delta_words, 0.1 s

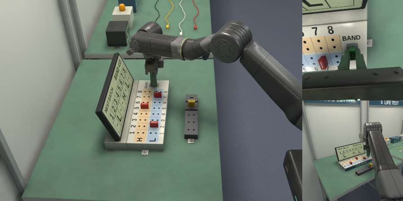R -47 891 1194, 0 100 0, 9 0 100, 13. Base. Camera 947, -4 64 77, 100 7 0

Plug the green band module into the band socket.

R up 2 tipaway 0 open 15
